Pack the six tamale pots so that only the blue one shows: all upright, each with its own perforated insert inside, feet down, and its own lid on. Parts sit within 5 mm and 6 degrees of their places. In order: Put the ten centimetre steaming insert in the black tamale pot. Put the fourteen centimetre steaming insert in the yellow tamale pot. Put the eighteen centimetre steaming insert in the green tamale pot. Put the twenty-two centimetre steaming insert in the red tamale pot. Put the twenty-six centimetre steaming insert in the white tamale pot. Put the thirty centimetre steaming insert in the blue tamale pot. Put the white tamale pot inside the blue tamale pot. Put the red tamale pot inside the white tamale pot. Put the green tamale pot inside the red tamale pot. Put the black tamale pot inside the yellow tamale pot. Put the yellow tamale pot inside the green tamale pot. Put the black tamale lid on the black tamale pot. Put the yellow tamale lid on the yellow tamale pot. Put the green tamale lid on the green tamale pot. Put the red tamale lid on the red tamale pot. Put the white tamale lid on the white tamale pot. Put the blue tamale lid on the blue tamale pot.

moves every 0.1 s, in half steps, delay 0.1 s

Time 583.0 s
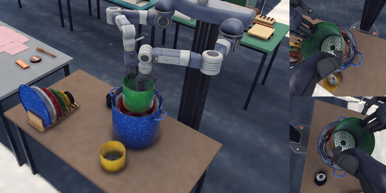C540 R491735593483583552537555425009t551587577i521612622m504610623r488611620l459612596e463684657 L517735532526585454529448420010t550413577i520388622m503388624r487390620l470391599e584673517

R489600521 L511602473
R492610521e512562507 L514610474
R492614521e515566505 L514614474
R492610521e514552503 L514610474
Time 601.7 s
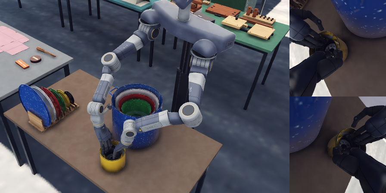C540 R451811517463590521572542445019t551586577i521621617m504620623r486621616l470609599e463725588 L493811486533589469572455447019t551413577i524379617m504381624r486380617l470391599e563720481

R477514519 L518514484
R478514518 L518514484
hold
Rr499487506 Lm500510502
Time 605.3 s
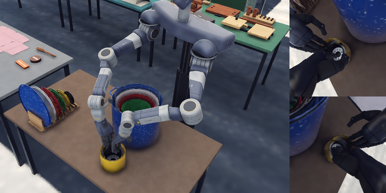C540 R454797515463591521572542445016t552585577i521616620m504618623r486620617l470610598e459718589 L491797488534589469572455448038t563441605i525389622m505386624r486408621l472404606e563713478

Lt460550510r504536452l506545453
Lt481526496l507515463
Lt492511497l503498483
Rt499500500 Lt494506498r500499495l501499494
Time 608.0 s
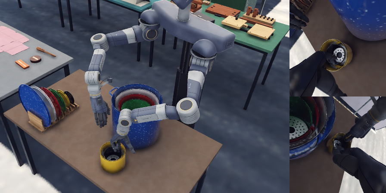C540 R447775537472593523557536426015t551586577i521616620m504618623r486620617l470609599e444710619 L487798489530587461569452445096t514525618i521391623m504386624r490460566l479461560e559713479

R478432576494526497500e493468586 L487508507493510501500
R479430577494526497500 L487510507493510501500
R479432577496526496500 L490512507493508501500
R479432577496526496500 L491512505493508501500
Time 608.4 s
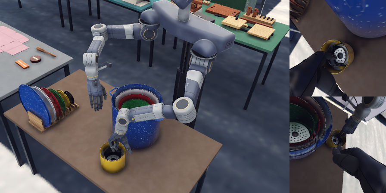C540 R443760553479595524542531414015t551587577i521616620m504618623r486620617l470609599e443704639 L484800490527585455565449443096t514525618i521391623m504386624r490460566l479461560e555713481

R479432577494526497500e517474577 L491514505493508501500
R479432577494526497500e522472573 L491518505493508501500
R479434577496526496500e526474572 L496520504494506500500
R479434580496526496500 L497522503497504500500
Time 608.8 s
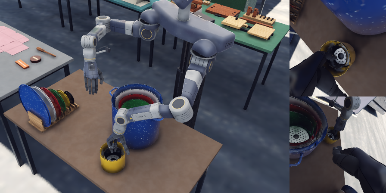C540 R438745570486596523525526407015t551587577i521616620m504618623r486620617l470609599e447699658 L482804491523583449561447442096t514525618i521391623m504386624r490460566l479461560e552715483

R479434577494526497500 L499522501499502501500
R479434577494526497500 L500522500499502501500
R479436580496526496500e538478555 L501524501e490510510
R479436580496526496500e539476551 L501524501
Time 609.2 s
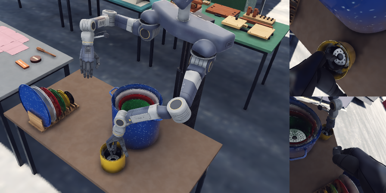C540 R433731587493598520506521402015t551587577i521616620m504618623r486620617l470609599e455695673 L481809491522582447560445442096t514525618i521390623m504386624r490460566l479461560e550718484

R479438580494528497500e541478547 L503520500
R477438581494528497500 L503518500
R480444579496526498500 L503516500
R484452570497522497500 L501514501
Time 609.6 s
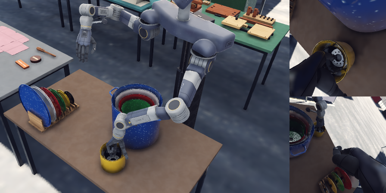C540 R428717605499599517486516402015t551587577i521616620m504618623r486620617l470609599e464691685 L481814491522582447560445442096t514525618i521390623m504386624r490460566l479461560e549720486

R485468558497520497500e525490521 L503512500
R490484542497514497500e521494516 L503510500
R496494525499508499500 L503506500
R501498510500504500500
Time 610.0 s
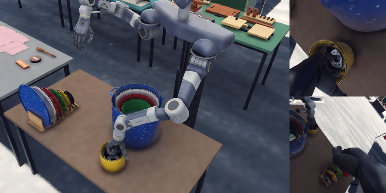C540 R424710618504599513472514405016t551586577i521616620m504618623r486620617l470609599e471689690 L481817491522582447560445442096t514525618i521390623m504386624r490460566l479461560e548721487

L501498499
hold
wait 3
R504498496 L503498497
hold
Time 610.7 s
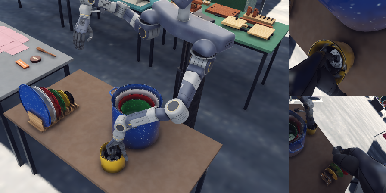C540 R424710619504599513471514405015t551587577i521616620m504618623r486620617l470609599e472689691 L480817491522582447560445441096t514525618i521390623m504386624r490460566l479461560e548722487

hold
hold
L504508496
L504516493
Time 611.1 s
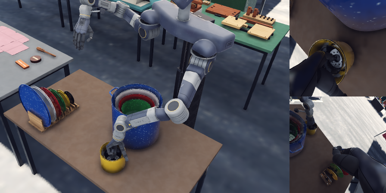C540 R424710619504599513471514405015t551587577i521616620m504618623r486620617l470609599e471689691 L481817491522582447560446442096t514525618i521390623m504386624r490460566l479461560e549722487

L504518493
L503516497
L503516500
L503516500
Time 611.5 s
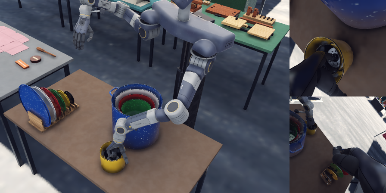C540 R424710619504599513471514405015t551587577i521616620m504618623r486620617l470609599e471689691 L481821490522582447560445442096t514525618i521390623m504386624r490460566l479461560e548724488

hold
L503502500
hold
hold
L507498504
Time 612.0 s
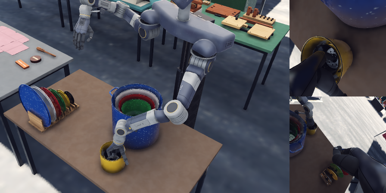C540 R424710619504599513471514405015t551587577i521616620m504618623r486620617l470609599e471689691 L481823490522582447560446442096t514525618i521390623m504386624r490460566l479461560e548726489

L510498507
L511500509
L510500507
L504500507
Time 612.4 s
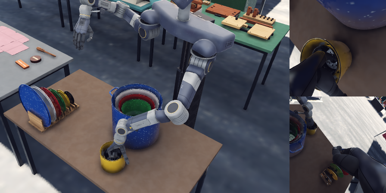C540 R424710619504599513471514405016t551586577i521616620m504618623r486620617l470609599e471689691 L482823491522582447560446442096t514525618i521390623m504386624r490460566l479461560e549725489

L497498506e489494505
L493498504
L493498504
L496500504
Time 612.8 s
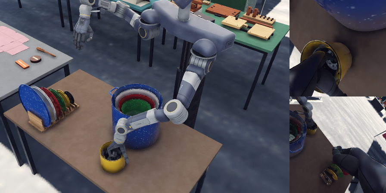C540 R424710619504599513471514405015t551586577i521616620m504618623r486620617l470609599e471689691 L481823492522582447560445442096t514525618i521390623m504386624r490460566l479461560e548725489

hold
hold
hold
L504498502
L504498504
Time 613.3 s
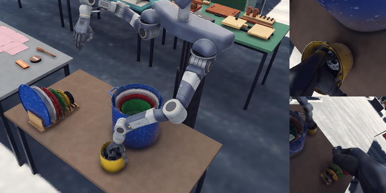C540 R424710619504599513471514405015t551587577i521616620m504618623r486620617l470609599e471689691 L480823493522582447560446442096t514525618i521390623m504387624r490460566l479461560e547725490

L503498503
hold
hold
L509496495
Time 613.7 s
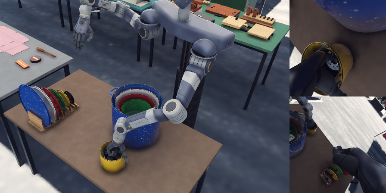C540 R424710619504599513471514405015t551587577i521616620m504618623r486620617l470609599e471689691 L481823493522582447560445441096t514525618i521390623m504387624r490460566l479461560e547725490

L513490491
L512474492
L506456497
L501436499
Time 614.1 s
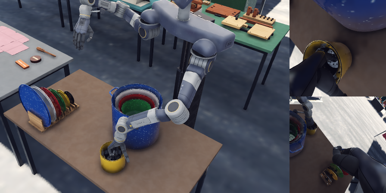C540 R424710619504599513471514405015t551587577i521616620m504618623r486620617l470609599e471689691 L482819492522582447560446441096t514525618i521390623m504387624r490460566l479461560e549723488

L501424501e506456478
L501418501e502450479
L503422500
L503438500
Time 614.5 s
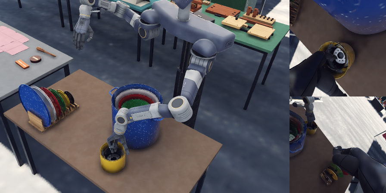C540 R424710619504599513471514405016t551586577i521616620m504618623r486620617l470609599e471689691 L482803492522582446560446441096t514525618i521390623m504387624r490460566l479461560e551714483

L503456500
L503476500
hold
hold
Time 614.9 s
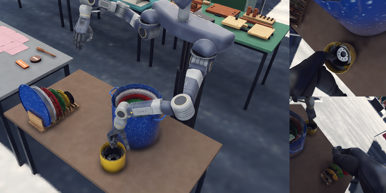C540 R424710619504599513471514405016t551586577i521616620m504618623r486620617l470609599e471689691 L482795492522582447560446442096t514525618i521390623m504387624r490460566l479461560e553709481

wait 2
R511506482503496500500 L503500497
R518514461506492500500 L503498494501502499500
R528528439508488500500 L502498493500504497500
R534542425510486502500e462494465 L502500490500504497500
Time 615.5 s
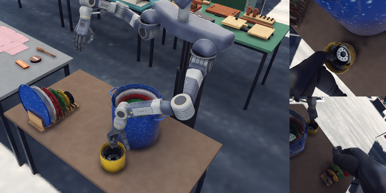C540 R425712615504599515474516405015t551587577i521616620m504618623r486620617l470609599e469689689 L482795492522582447559445441096t514525618i521390623m504387624r490460566l479461560e553709481

R535552418510484502500e459498462 L503500492501504499500
R537554419510484502500e454500450 L503498492503504497500
R537556419511482500500e451502445 L502498490502506496500
R537558419511482500500e448504433 L503496489502506496500
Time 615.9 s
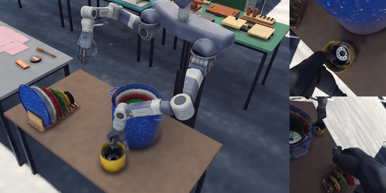C540 R432723598501597524484523404015t551587577i521616620m504618623r486620617l470609599e460689680 L482795490522582447556445439096t514525618i521390623m504387624r490460566l479461560e553709481

R535558418510484502500e450504426 L502496487502506496500
R537558419510484502500e454506425 L503498486502506496500
R535558421510484502500 L503498489502508496500
R535560421510484502500 L502498487502508496500
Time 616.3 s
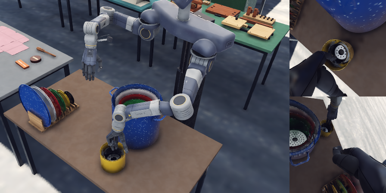C540 R439736581497595532497532405015t551587577i521616620m504618623r486620617l470609599e450689665 L482794487522582447551444435096t514525618i521390623m504387624r490460566l479461560e552709481

R537562422510484502500 L502498487503506494500
R535562423510484502500e474516401 L503498489503506494500
R534562425510484502500e482516399 L503498489502508496500e494500503
R534562425508484500500e489522398 L502496487502508496500e490498504
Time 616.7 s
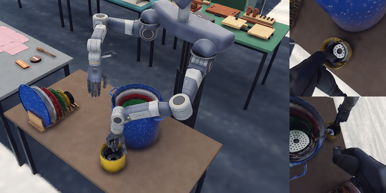C540 R446750564492591540508540409015t551587577i521616620m504618623r486620617l470609599e443693644 L482794484523582447545443432096t514525618i521390623m504387624r490460566l479461560e551710481

R534562425508484500500 L502496487502506496500
R534564425510484502500 L502496487502506496500
R532566426510484502500 L503498489502506496500
R532568429508486500500e523530402 L502498490503506497500
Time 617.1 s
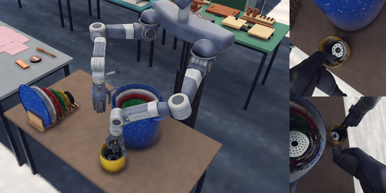C540 R453764547486588546519548414016t551586577i521616620m504618623r486620617l470609599e442698622 L482794481523582447540442429096t514525618i521390623m504387624r490460566l479461560e550709482

R533568430508486500500 L503498492503506497500
R532570432508486500500 L502498493500504497500
R528572439507486502500 L500498494500504497500
R524570447507488502500 L502498496500504497500
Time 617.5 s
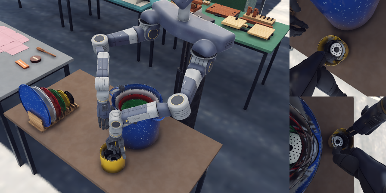C540 R460779531481584551527554421016t551586577i521616620m504618623r486620617l470609599e449706600 L482794479523582447536443426096t514525618i521390623m504387624r490460566l479461560e549710482

R517560462504492502500 L503498497
R511546479501494501500 L503498497501502499500
R503524494e515508484
R501506501
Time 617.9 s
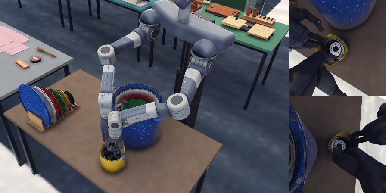C540 R463793522477581553532558425015t551587577i521616620m504618623r486620617l470609599e459713587 L483794477523582447533443425096t514525618i521390623m504387624r490460566l479461560e548710483

hold
hold
hold
hold
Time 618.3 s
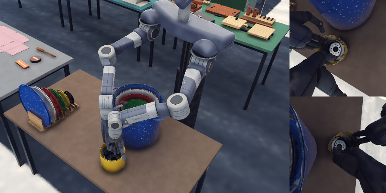C540 R463794522477582553533558425015t551587577i521616620m504618623r486620617l470609599e459713587 L482794477523582448533443425096t514525618i521390623m504387624r490460566l479461560e548710483

R500498503 L500498503
hold
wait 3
Lt500497501i501500500m500501500r500500503l500501501
R501498504 Lt501493503i500502501m500504501r499499525l501502515
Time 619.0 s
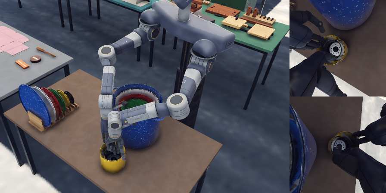C540 R463793522477582553533558425015t551587577i521616620m504618623r486620617l470609599e459713587 L482794477523582448533443425096t514525618i521390623m504387624r490460566l479461560e548710483

Lt501490504i500503501m500506501r496473551l499490538
R500498503 Lt501490504i499503501m500506501r497445550l493457546
Lr498442528l491438527
Ll495450505
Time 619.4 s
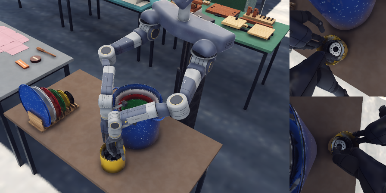C540 R463793522477582553533558425016t551586577i521616620m504618623r486620617l470609599e459713587 L482794477523582448533443425096t515514622i521394624m504393625r487422622l475437608e548710483

Lr501484498
Lr500490498l501490495
Ll500494497
hold
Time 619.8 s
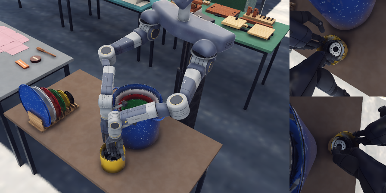C540 R463793522477582553533558425016t551586577i521616620m504618623r486620617l470609599e459713587 L482794477523582448533443425096t515511623i521394624m504394625r487395622l473399604e548710483

Lt500501500
hold
hold
Lt506495502i501497499m500495500r500496499l499498499
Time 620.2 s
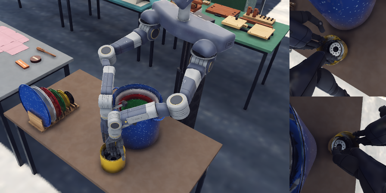C540 R463793522477582553533558425015t551587577i521616620m504618623r486620617l470609599e459713587 L482794477523582448533443425096t515513623i521394624m504394625r487393622l472396602e548710483

Lt517490501i501489495m500490498r499489496l498496497
Lt517478503m500490498
Lt514470502i501492496m500493498
Lt509467498
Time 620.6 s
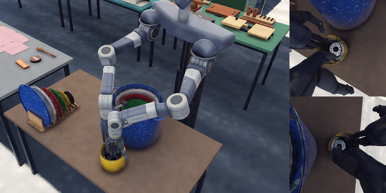C540 R463793522477582553533558425015t551587577i521616620m504618623r486620617l470609599e459713587 L482794477523582448533443425096t532497626i522385620m504384624r486383618l471394601e548710483

Lt507466494
Lt505467490
Lt502469486
Lt500471483
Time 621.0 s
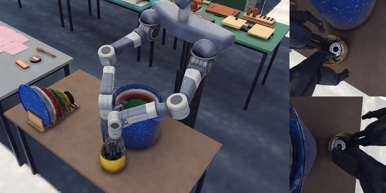C540 R463793522477582553533558425015t551587577i521616620m504618623r486620617l470609599e459713587 L482794477523582448533443425057t540454619i522383619m504382623r486382618l471394601e548710483

Lt498474480
Lt496477477
Lt498485481
Lt505492486
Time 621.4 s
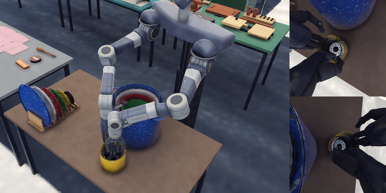C540 R463793522477582553533558425015t551587577i521616620m504618623r486620617l470609599e459713587 L482794477523582448533443425024t539421593i522383619m504382623r486382618l470392600e548710483

Lt507497491
Lt508498493
Lt505498495
Lt504498496
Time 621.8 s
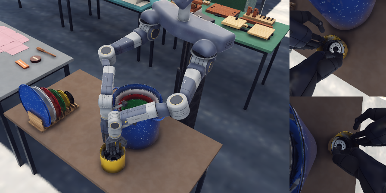C540 R463793522477582553533558425016t551586577i521616620m504618623r486620617l470609599e459713587 L482794477523582448533443425018t547415581i522383619m504382623r486382618l470392599e548710483

R501500501 L503500503t503498497
R501514504 L503514503499500499500
R501530507499502499500 L503530500
R497534511 L504536496
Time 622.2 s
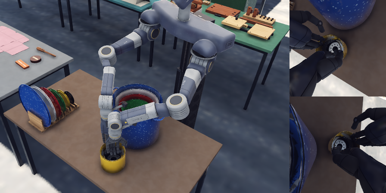C540 R463796522477582553532558425016t551586577i521616620m504618623r486620617l470609599e459713587 L483796477523582447532442425016t551413577i522383619m504382623r486382618l470392599e548711483

R494530514 L506532489
R494526517 L507526488
R497522517 L507518488
R497516517 L509512489
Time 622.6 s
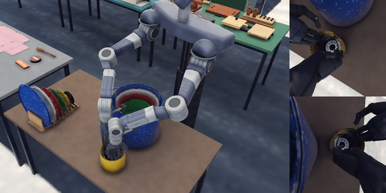C540 R462802525478582553532557425015t551587577i521616620m504618623r486620617l470609599e459717589 L484803475523582447532442425016t551413577i522383619m504382623r486382618l470392599e547715485

R495510515 L509506486
R491506517 L511502482i500502501e501496499
R488506522 L512502475i500505503m500501501
R485508528 L514502468i500505503m500504502r500503501
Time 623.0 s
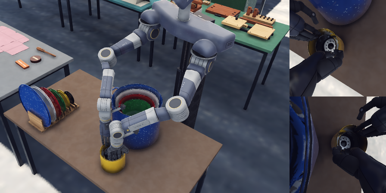C540 R461804527478583551533556424019t551587577i521620617m504621622r486621616l470609599e458719591 L485804472522583448532444424019t551413577i522379617m504379622r486380616l470392599e548716485

R481510532r500498501e491498514 L517502465t499500499i500505503m499508504r500506503
R483510529 L517502468i501509505m499511504r500512506
Lm499514505r500512506
R486506524 L515500472r500513506
